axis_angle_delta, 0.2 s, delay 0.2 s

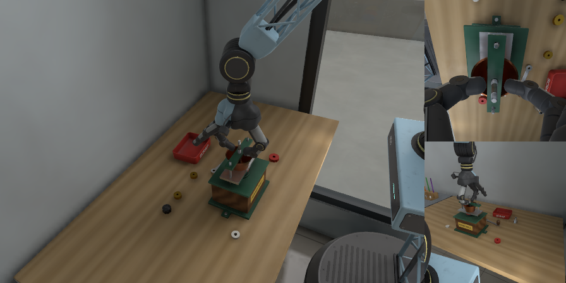R 574 127 180, 0 0 -100, 99 -14 0, 26, tips 0 -26 158, 30 124 157, 0 24 160, -30 125 157. Camera 366 763 767, 32 -70 -63, -93 -37 -6

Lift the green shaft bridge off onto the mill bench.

position: 0.0 0.0 -0.4; rotation: 0.16 -0.97 0.16 0.2; gripper: 2.4; thumb: 0.0 0.2 0.0; index: 0.0 0.0 0.0; middle: 0.0 -0.1 0.0; ring: 0.0 0.0 0.0
